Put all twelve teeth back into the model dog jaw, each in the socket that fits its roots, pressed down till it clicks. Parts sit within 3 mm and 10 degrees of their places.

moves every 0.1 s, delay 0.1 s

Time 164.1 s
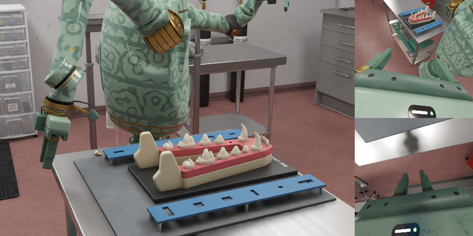C519 R421618516473595486547501412030e450505559 L581547693478554419405509531110e558572770

R512502521495470504500e569509460
R513502522494470504500e552519466
R511501521492469504500e524520478
R511500521491469503500
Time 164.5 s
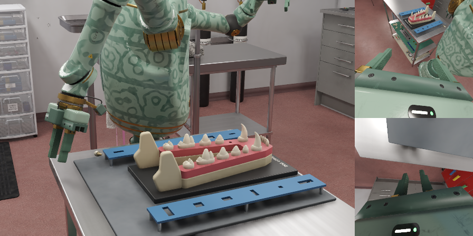C519 R426620525475592469580501439030e475507545 L581547693478554419405508531110e558572770

R512501521491469502500
R512502517492473501500e496529483
R511501514493477501500e515554470
R511501513494478501500
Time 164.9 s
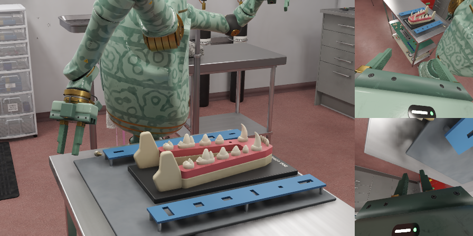C519 R430620535489586450598500478030e474516540 L581547693478554419405509531110e558572770

R512502516493476500500
R512502518493475498500
R511502518494477498500
R511502514495481498500
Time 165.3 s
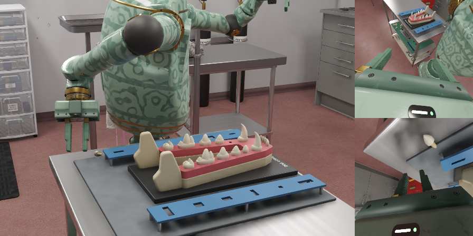C519 R434621542506581442599501511030e480548529 L581547693478554419405509531110e558572770

R511502513495482497500
R509502512496485497500
R505502509498491499500
hold
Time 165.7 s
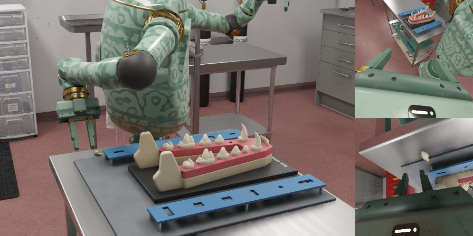C519 R438622548523577441593500536030e475565530 L581547693478554419405509531110e558572770

hold
hold
R502501504499496499500
R504501508498493498500
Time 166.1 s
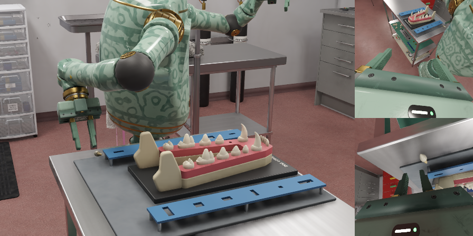C519 R439622549524577441592500539030e474565530 L581547693478554419405509531110e558572770

R505500509498492498500
R506500509498491499500
R506500509498491499500
R506500508498491498500
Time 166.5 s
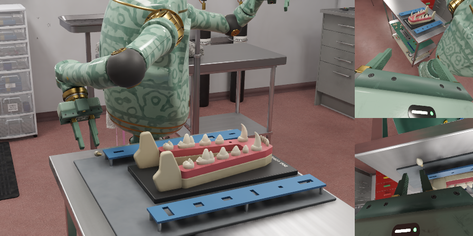C519 R441623552532575442587500549030e469563531 L581547693478554419405509531110e558572770

R507500510498491498500
R508500511498490498500
R506500509498493499500
R503500504499496499500
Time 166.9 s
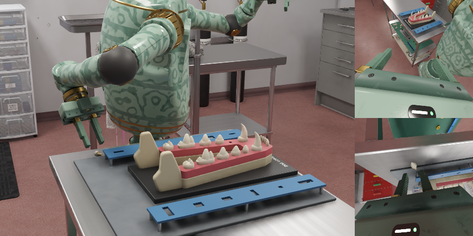C519 R444623556542572445580500560030e464562532 L581547693478554419405509531110e558572770

hold
hold
hold
R499499500
R499501499500499500497
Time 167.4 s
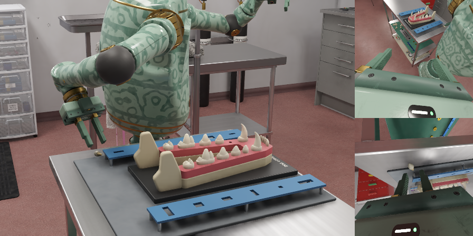C519 R445623557544572446578500563030e463562533 L581547693478554419405509531110e558572770

R500505498500494500500
R501509497500491500500
R500511497500493500500
R500511498
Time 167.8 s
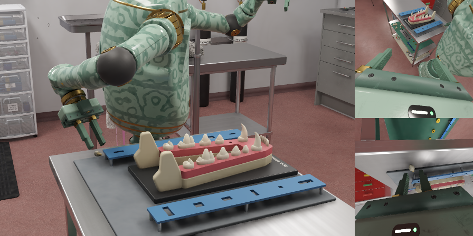C519 R445625556548572449573500568027e464563532 L581547693478554419405509531110e558572770

R499508500
R500505501
hold
R499501500
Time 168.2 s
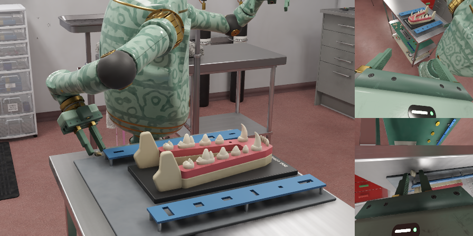C519 R445629556549572450571500570027e464565533 L581547693478554419405509531110e558572770

R499500500500500500473
hold
hold
hold
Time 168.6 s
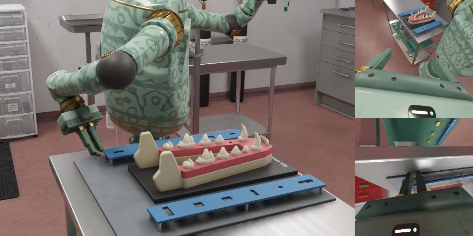C519 R445629556549572450571500570013e463565533 L581547693478554419405509531110e558572770

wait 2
R502490499502501498500
R506479498506503495500
R513474498513507491500
R519475497518511487500
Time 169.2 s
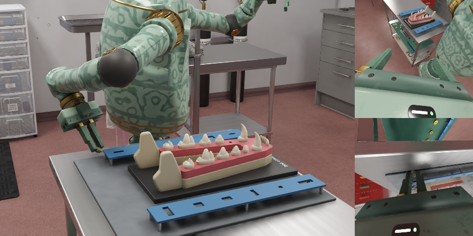C519 R446625555550572452573495569013e465563532 L581547693478554419405509531110e558572770

R523481497522513485500
R525487497524514485500
R526491496525514486500
R527492496525514487500e529482497 Le500500500
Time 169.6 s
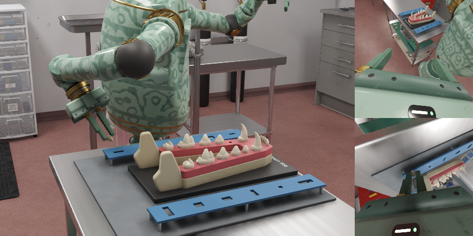C519 R455617554557574465579462548013e477557529 L581547693478554419405509531110e558572770

R527493496525514488500
R530492496528516488500
R530491496529515490500
R530491496528514492500
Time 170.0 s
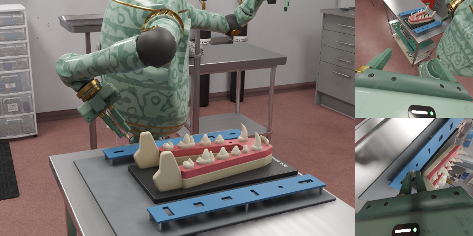C519 R467614553564574480576437512013e489549528 L581547693478554419405509531110e558572770

R532491495528513493500
R533491495528513494500
R535491495529513495500
R536490495529513496500
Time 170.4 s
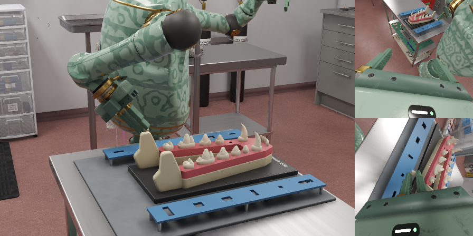C519 R480610551569572497568433470013e503540531 L581547693478554419405509531110e558572770

R539489495529513497500
R541488494529513499500
R545488493530512501500e528472523
R550487493530512501500e526470526
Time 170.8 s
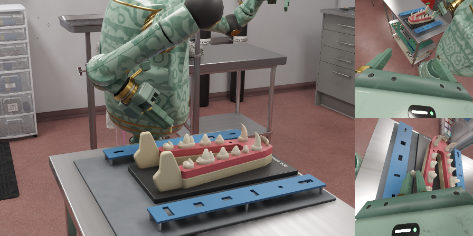C519 R497606549573567513557452433013e516528538 L581547693478554419405509531110e558572770

R554486492528511502500e521470528
R555488491525510503500e516472527
R549498492520507503500e511484517
R539509494514505502500e507497506
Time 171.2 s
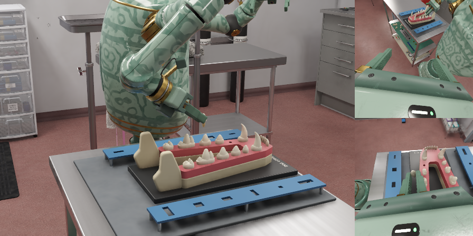C519 R520601545573562529546486412013e526516549 L581547693478554419405509531110e558572770

R526517495508503501500e505507498
R516518496504502501500
R507512498
R502504500
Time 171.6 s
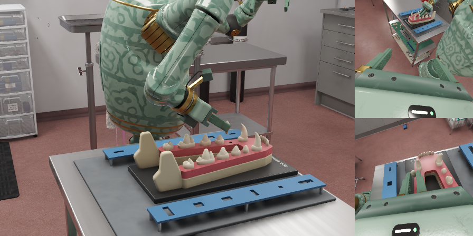C519 R532607544573559534542500409013e528517550 L581547693478554419405509531110e558572770

R499500500500501500500
R499500500
hold
R501501498
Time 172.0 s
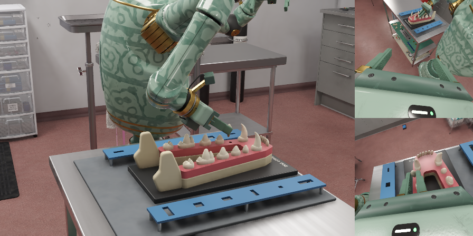C519 R533608544574559533541501409013e528517549 L581547693478554419405509531110e558572770

R502502497499500500500
R502502496
R502502496499500500500
R501503497
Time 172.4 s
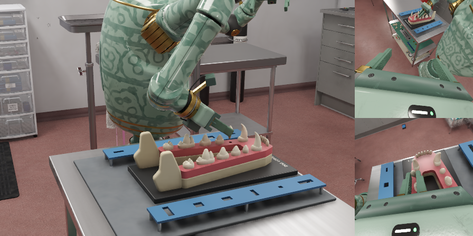C519 R534609542574559533541500409013e528518549 L581547693478554419405509531110e558572770

R500505499
R500505500
R500504500
R500504500
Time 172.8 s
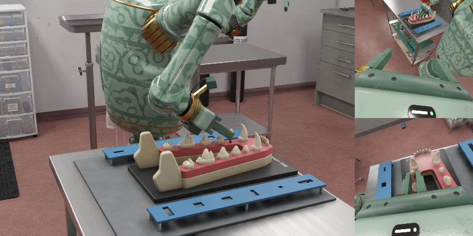C519 R534611542574559533541500409013e528519548 L581547693478554419405509531110e558572770

R500504500
R500505500
R499504500
hold
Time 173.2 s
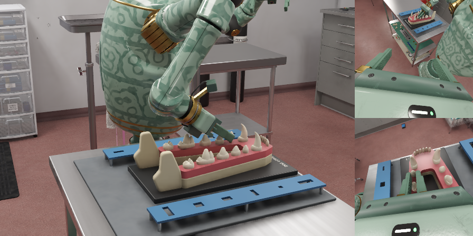C519 R535613542574559533541500409013e528520547 L581547693478554419405509531110e558572770

R500500499
hold
hold
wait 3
R499499499499500500510
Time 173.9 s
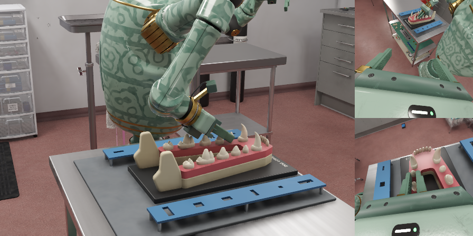C519 R535613542574559533541500409013e528521547 L581547693478554419405509531110e558572770

R499499499499500500509
hold
hold
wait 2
R503500502
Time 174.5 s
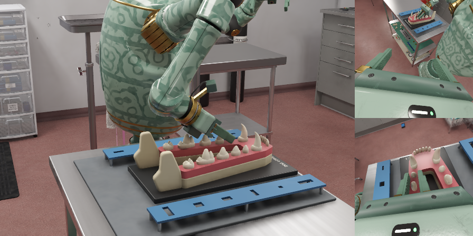C519 R534613542574560532541499409022e528520547 L581547693478554419405509531110e558572770

R506500503501499499500
R506500503
R504500502
hold
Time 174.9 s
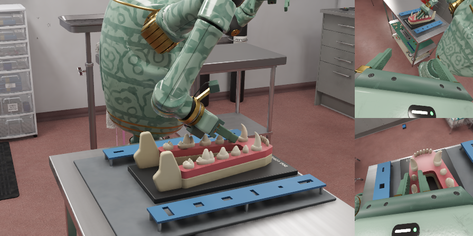C519 R537613543574559533542500409022e528520548 L581547693478554419405509531110e558572770

hold
R500499500500500500478
hold
hold
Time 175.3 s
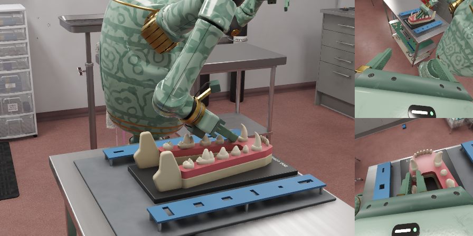C519 R537613543574559533542500409013e528520548 L581547693478554419405509531110e558572770

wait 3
R499501500
R500503500
R500505500
R500507500
R500510499
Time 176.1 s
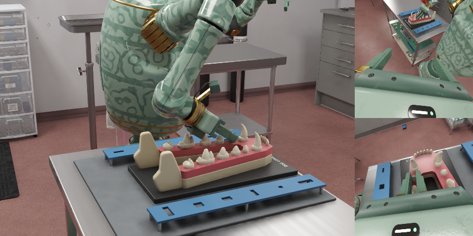C519 R537613543574558534542499409013e528520547 L581547693478554419405509531110e558572770

R500511499
R500501499500500501500
hold
hold
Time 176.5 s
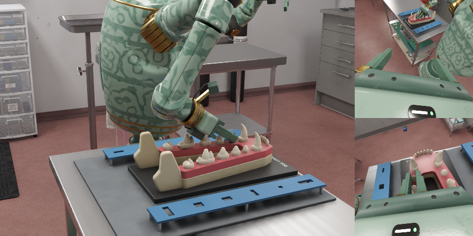C519 R537613543575557534542499409013e527521547 L581547694478554419405509531110e558572770

hold
hold
hold
R500500499499500502500
R500500499499501502510
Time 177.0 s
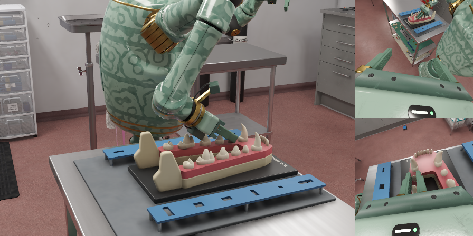C519 R537613543574557534542500409013e527520547 L581547693478554419405509531110e558572770

R500499499499501501509
R500499500
hold
hold
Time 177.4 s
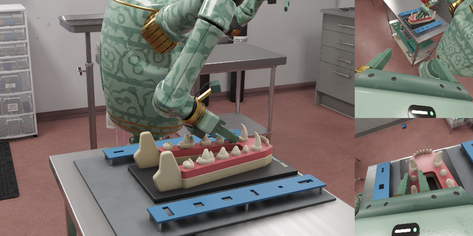C519 R537613543574559533541500409022e528520548 L581547693478554419405509531110e558572770

hold
R499499500
R499492500
R497483499
R490474497
R482467493500500500540e492481508
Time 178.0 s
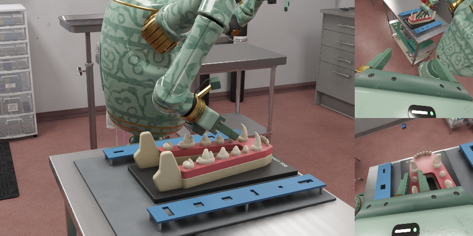C519 R537610542573559533541499409022e528517549 L581547693478554419405509531110e558572770

R475461489500500499540e487479507
R471458488501500499540e483479506
R473462489501500500540
R476467490501500500530
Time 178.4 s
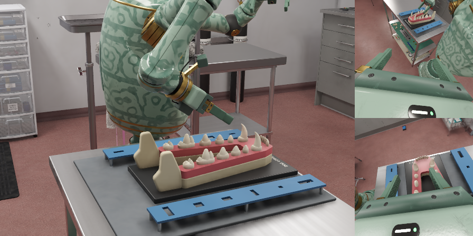C519 R527594538574559533541499409080e523508553 L581547693478554419405509531110e558572770

R482476492
R487484495
R494492498
R498497499
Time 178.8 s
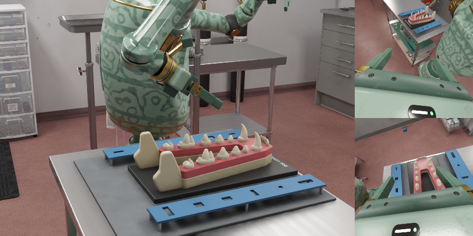C519 R520584535573559533541500409110e517503554 L581547693478554419405509531110e558572770

hold
hold
hold
hold
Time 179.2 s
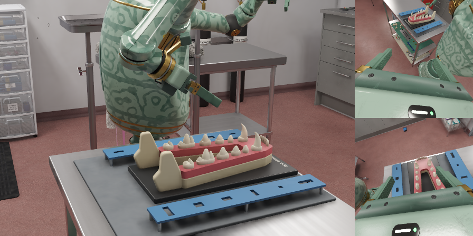C519 R519583535574559533541500409110e516502554 L581547693478554419405509531110e558572770

hold
hold
hold
hold
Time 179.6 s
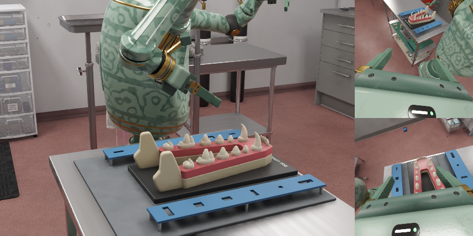C519 R519583535574559533541500409110e516502554 L581547693478554419405509531110e558572770

done
